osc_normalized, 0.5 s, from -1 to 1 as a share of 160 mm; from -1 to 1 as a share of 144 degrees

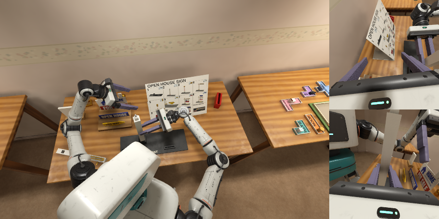R 356 130 208, -63 74 -25, 76 65 1, 29. L 493 249 267, 50 -50 -71, -69 -72 3, 128. Base. Camera 95 -98 1008, 47 17 -87, 37 -93 2

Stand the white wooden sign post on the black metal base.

[0.006, 0.001, -0.055, -0.001, 0.000, -0.004, 1.00, 0.000, 0.000, 0.000, 0.000, 0.000, 0.000, -1.00, 0.000, 0.000, 0.000]
